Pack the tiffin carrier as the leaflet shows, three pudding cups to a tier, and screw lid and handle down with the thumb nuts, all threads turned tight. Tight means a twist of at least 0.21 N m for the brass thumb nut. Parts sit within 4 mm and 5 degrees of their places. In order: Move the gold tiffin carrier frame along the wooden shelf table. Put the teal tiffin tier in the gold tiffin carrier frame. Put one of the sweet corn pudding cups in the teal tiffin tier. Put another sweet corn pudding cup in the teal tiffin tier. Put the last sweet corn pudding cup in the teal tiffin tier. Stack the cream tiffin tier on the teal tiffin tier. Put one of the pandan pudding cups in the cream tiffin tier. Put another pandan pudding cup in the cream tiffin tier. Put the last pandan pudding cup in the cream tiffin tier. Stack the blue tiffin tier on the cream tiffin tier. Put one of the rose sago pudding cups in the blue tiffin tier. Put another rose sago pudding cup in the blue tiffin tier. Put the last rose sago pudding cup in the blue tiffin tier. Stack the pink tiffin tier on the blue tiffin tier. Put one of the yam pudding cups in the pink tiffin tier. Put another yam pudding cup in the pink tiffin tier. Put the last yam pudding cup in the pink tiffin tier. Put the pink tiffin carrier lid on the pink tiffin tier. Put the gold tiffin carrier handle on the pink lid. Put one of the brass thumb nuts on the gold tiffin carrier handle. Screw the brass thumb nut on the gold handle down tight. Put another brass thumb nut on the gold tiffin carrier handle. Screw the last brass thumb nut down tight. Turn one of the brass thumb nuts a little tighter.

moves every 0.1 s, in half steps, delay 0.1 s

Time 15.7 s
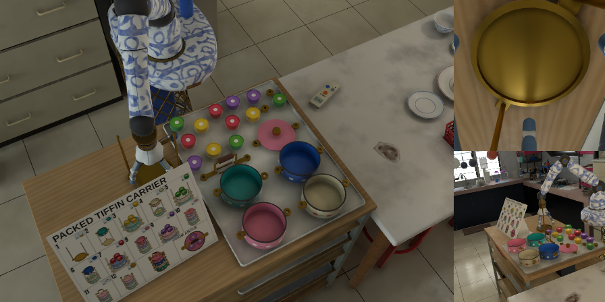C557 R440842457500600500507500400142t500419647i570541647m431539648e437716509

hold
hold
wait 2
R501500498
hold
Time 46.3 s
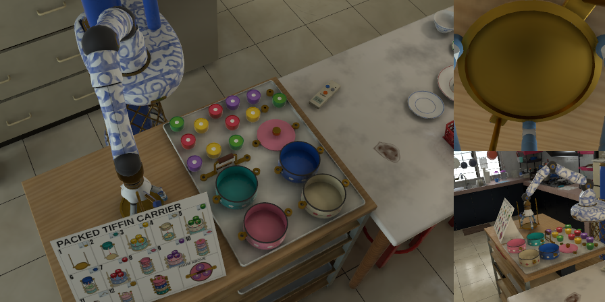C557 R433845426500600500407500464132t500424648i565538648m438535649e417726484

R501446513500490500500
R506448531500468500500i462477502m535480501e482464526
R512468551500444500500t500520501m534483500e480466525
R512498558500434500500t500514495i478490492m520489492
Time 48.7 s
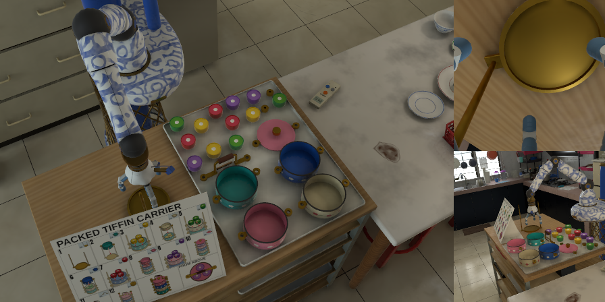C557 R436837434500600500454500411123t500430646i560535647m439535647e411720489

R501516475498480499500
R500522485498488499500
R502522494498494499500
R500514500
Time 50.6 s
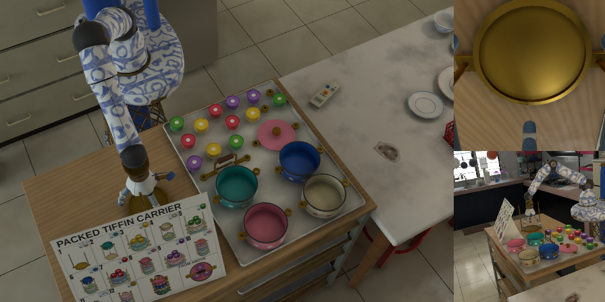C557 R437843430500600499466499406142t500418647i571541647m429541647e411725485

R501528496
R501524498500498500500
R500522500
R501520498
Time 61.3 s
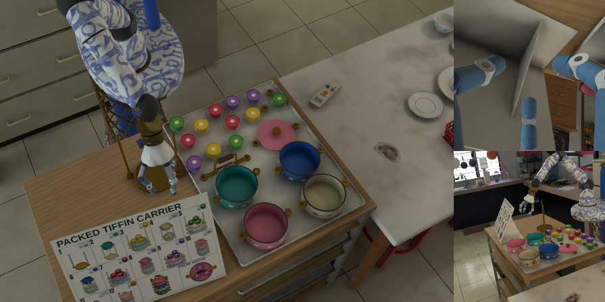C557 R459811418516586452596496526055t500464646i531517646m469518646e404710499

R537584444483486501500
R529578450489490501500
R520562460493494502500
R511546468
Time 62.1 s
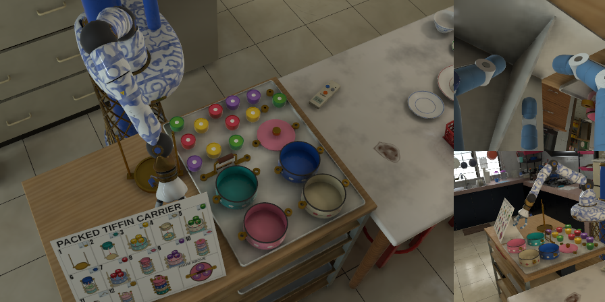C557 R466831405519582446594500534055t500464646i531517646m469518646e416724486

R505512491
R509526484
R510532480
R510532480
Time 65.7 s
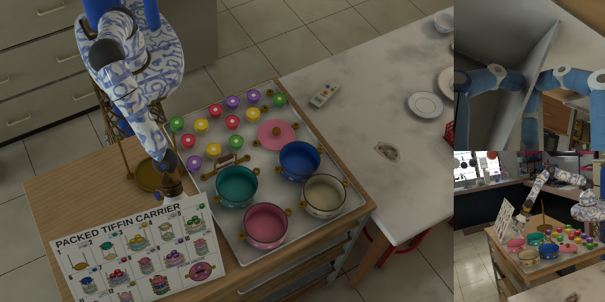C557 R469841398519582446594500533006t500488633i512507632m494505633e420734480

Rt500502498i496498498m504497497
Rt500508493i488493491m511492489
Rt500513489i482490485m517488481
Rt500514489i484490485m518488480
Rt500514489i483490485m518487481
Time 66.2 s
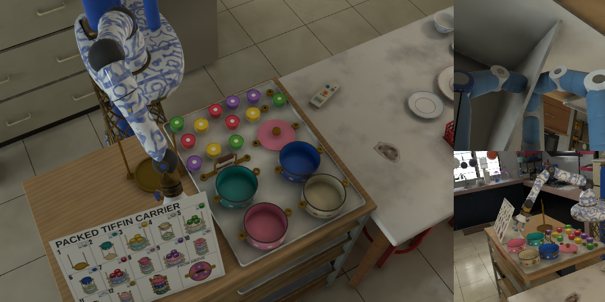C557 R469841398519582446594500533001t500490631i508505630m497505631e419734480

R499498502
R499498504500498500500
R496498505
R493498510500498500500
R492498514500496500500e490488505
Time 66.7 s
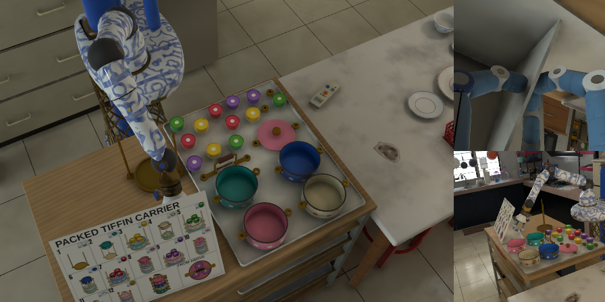C557 R468841400520582446594500535001t500490632i508505631m497504631e419733481

R490498520500492500500e488488505
R488498521500492500500
R486498525500492500500
R485500529500490500500
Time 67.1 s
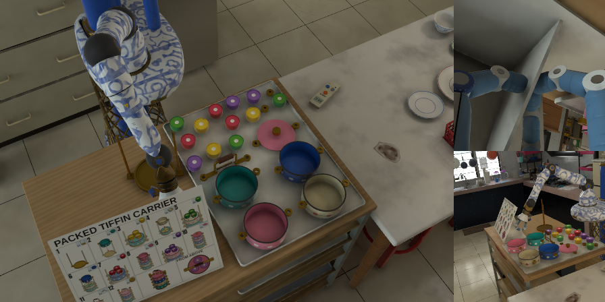C557 R466841404523582448592500540001t500490632i508505631m497504631e416730482

R483500529500490500500
R483500529500490500500
R483500529499490502500
R483500529499490502500
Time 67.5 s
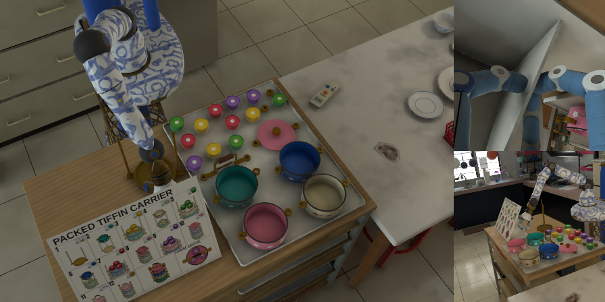C557 R462841411527582449588500547001t500490632i508505631m497504631e408728483

R484500527500492500500
R485500523500492500500
R486500519500492500500
R491500516500494500500
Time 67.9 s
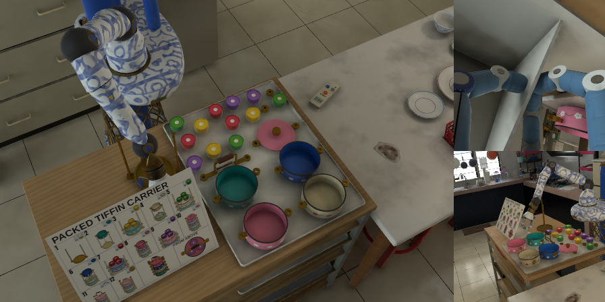C557 R459841416530582451585500552001t500490632i508505631m497504631e401728484

R492500512500496500500
R493500508
R497500503
hold
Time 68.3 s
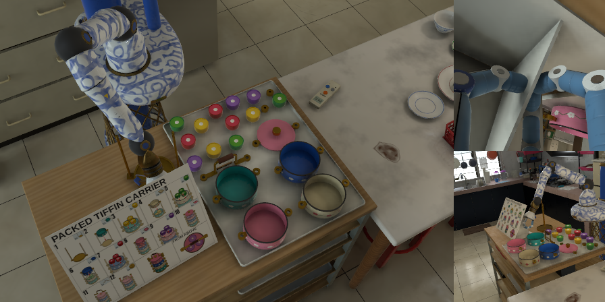C557 R458841417531582451584500554001t500490632i508505631m497504631e398728484

hold
Rt500508495i491495493m510493492
Rt500500499i499500500m501500500
Rt500499500i501500500m499500500
Rt500498500i501501500m498501500
Rt500498500i502501500m498501499
Rt500497500i502501500
Rt500491500i508504500m489505500
Rt500487501i512507501m484508501
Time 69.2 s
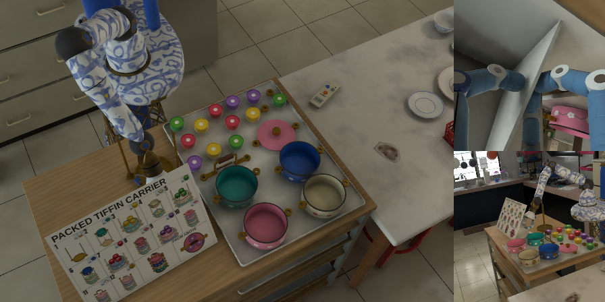C557 R458841417531582451584500554007t500486632i511506631m494506631e399728484

Rt500485501i515509501m482509501
Rt500490501i510506501m487506501
hold
Rt500499500
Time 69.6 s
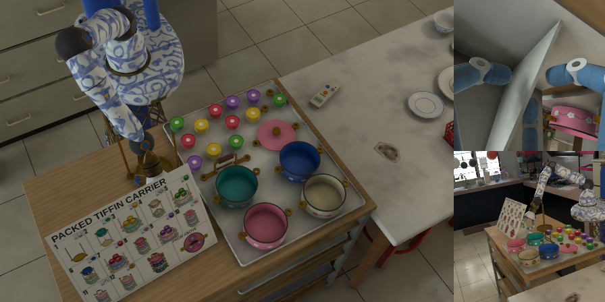C557 R458841417531582451584500554041t500470633i525514632m476514632e399728484

R496490505
R492476514
R485460525502500501500
R482446532506504502500
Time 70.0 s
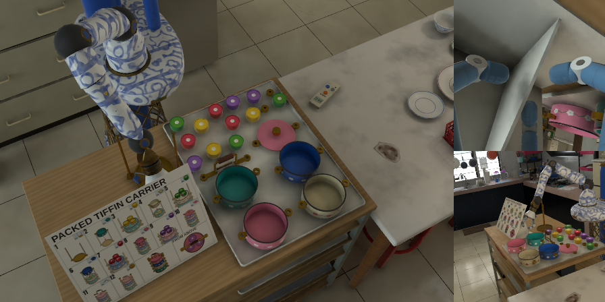C557 R457837419531582451584500554044t500470633i526515632m474515633e398723488

R483444537508508500500
R486450535510510501500
R487452532512512501500e639430580
R494444529510514501500e638444586
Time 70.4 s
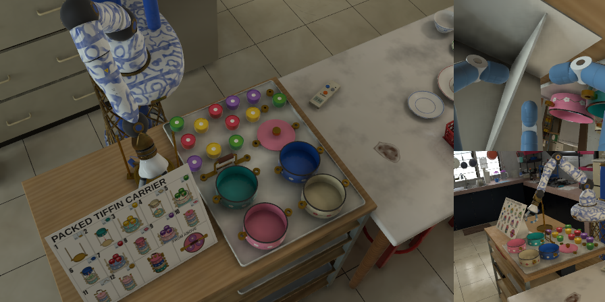C557 R453826427528585455587497549044t500470633i526515632m474515633e416707502

R492430535516518503500e611456592
R486418542524520505500e589466595
R488404540531522509500e571476585
R492394535538522513500e556488566
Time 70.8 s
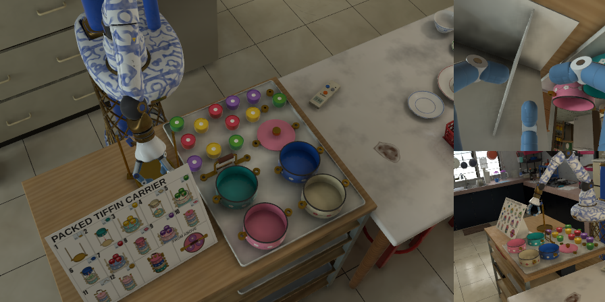C557 R451811435521591464593493537044t500470633i526515632m474515633e434699521

R490390528541522518500e557504541
R490388526542522520500e566520517
R495400524537518517500e563528497
R499424518530514513500
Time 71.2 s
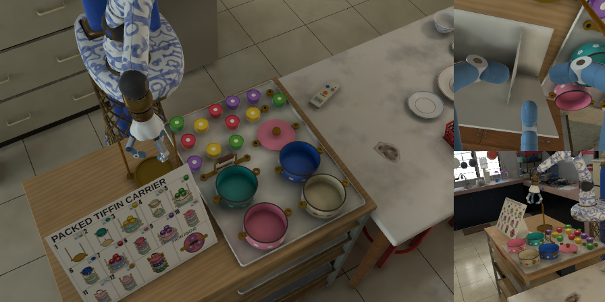C557 R448787442505599489598497519044t500470633i526515632m474515633e446701527

R499456510519508507500
hold
R500496500504500501500
R500498500
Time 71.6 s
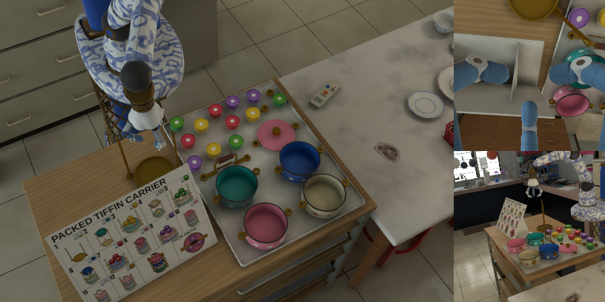C557 R448779445500600499599500514044t500470633i526515632m474515633e448703525

hold
hold
B500503500
B500511500
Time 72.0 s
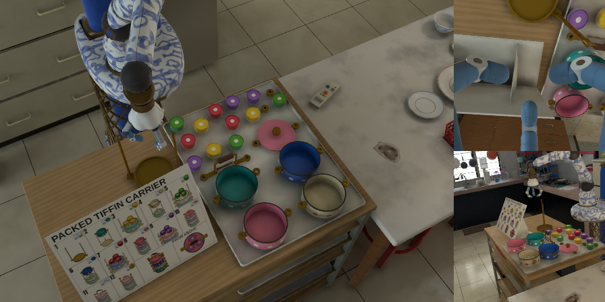C557 R448779445500600500599500514044t500470633i526515632m474515633e449703525

B500522500
B500531500
B500537501
B499542501
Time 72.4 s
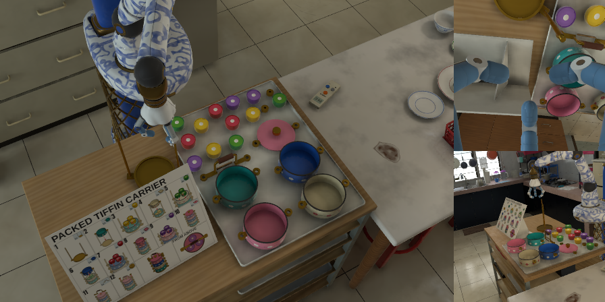C557 R457779450500600500599500514044t500470633i526515632m474515633e456703529

B499545500
B500545500
B500543501
B500538501
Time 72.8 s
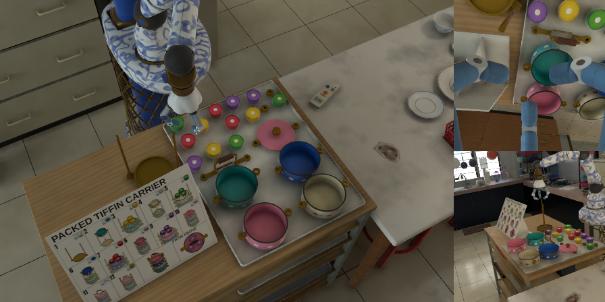C557 R477779460500600500599500514044t500470633i526515632m474515633e477703540

B500531500
B500523500
B500513500
hold
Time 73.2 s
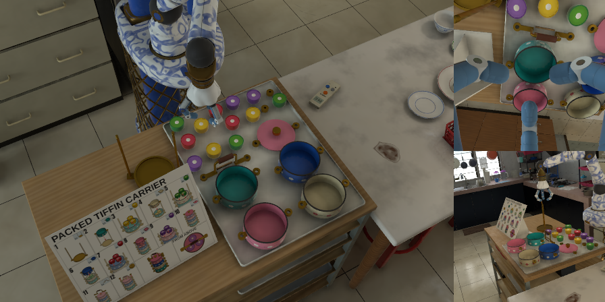C557 R486779465500600500599500514044t500470633i526515632m474515633e486703545

hold
hold
hold
Rt500508501i494497503m506496503
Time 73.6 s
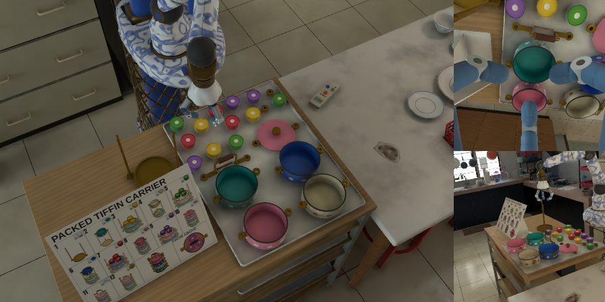C557 R486779465500600500599500514044t500470633i526515632m474515633e486703545

Rt500508506i506503504m494503504
Rt500513501i509506504m490506504
Rt500519492i514508504m486508504
Rt500520491i514508503m486508503
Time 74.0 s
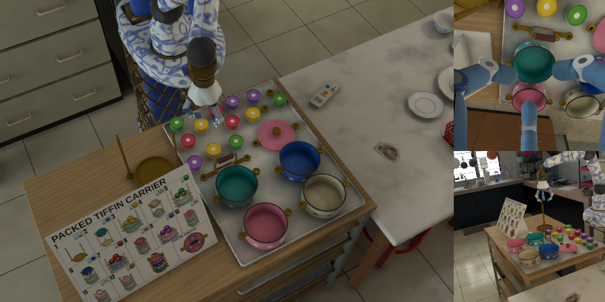C557 R486779465500600500599500514045t500485634i533519637m467519638e486703545

Rt500519490i512507502m488507502
Rt500517488i510506502m490506502
Rt500516487i508504502m492505502
Rt500515486i506503502m494504502
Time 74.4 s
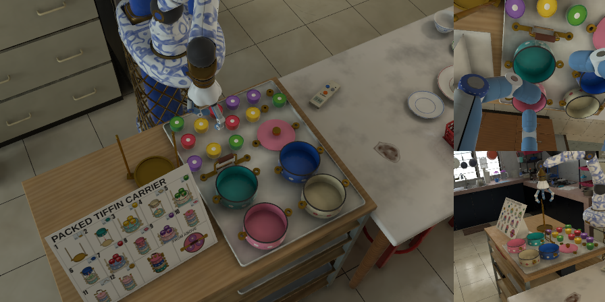C557 R486779465500600500599500514060t500508619i546526640m454527641e486703545

Rt500513485i505503502m495503502
Rt500512486i505503502m495503502
Rt500510487i505503502m495503502
R500496500i505503501m495503501
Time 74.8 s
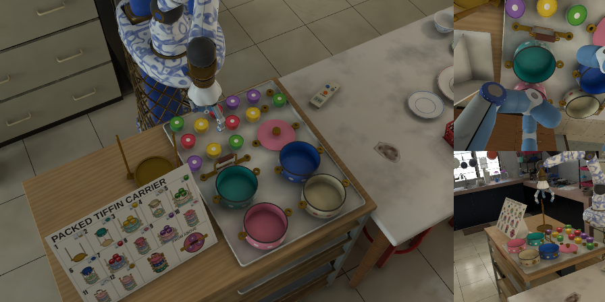C557 R486779465500600500599500514081t500524602i552530643m447531643e486703545

R500480500i505503501m494503501e506502502
R502470494t500501499i505503501m494503501e513508498
R513510477500504500500i505503501m495503501e525524478
R522562461500508500500t500501501i505503501m495503500
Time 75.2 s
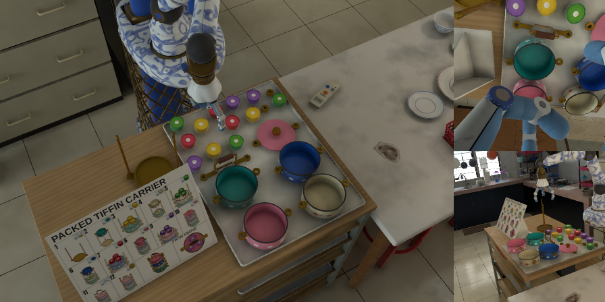C557 R486775464500600500599500514092t500527598i558533644m441534644e487704545

R524592453500510500500i505503500m495503500
R523600455500510500500t500501502i505503500m494503500
R524602459498508499500t500500501i505503500m495503500
R525602457498508499500t500499498i505503500m495503500
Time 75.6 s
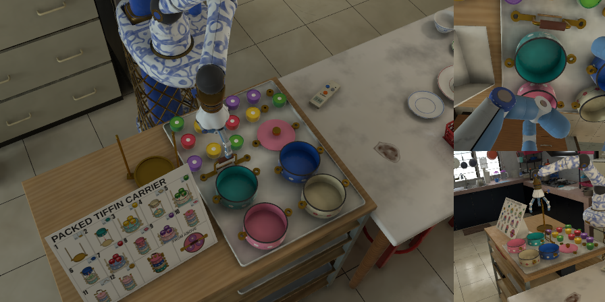C557 R492798453500600501600500506103t500528600i565537644m434538644e496718532

R522602459498510499500i505503499m495503499
R520604458498508499500i505503500m495503499
R519602464496506499500i505503499m495503499
R516596473496506499500i505503500m495503499
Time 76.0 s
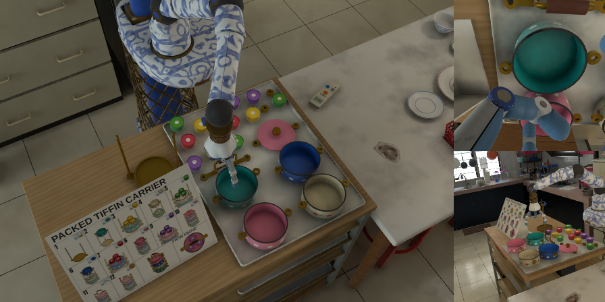C557 R497820444499600501600501500112t500527597i571541644m428542644e500732521

R508574486i505503499m495503499
R504550493i505503498m495503498
R501524498t500500501i506504498m495503498
Ri506503497m494503497
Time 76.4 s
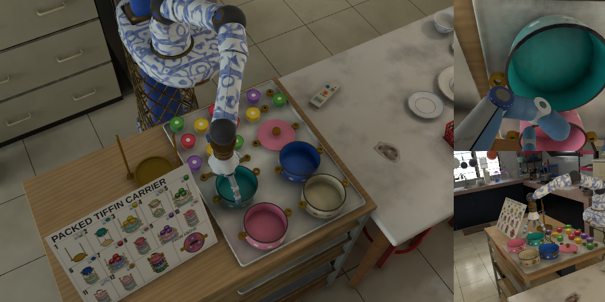C557 R498832442499600500600501499122t500527598i578545642m421545642e501739518

Rt500501502i505503498
Ri503502498
R500504500t500501502i502501499
R499518504t500501503
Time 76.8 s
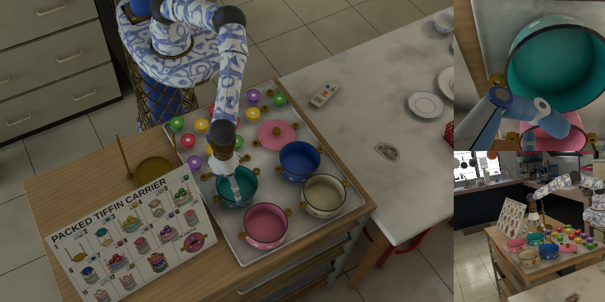C557 R498833442500600500600500499130t500528600i583548640m417547640e502739518

R498534506501500498500
R501538504t500500502
R499536502
R500522500
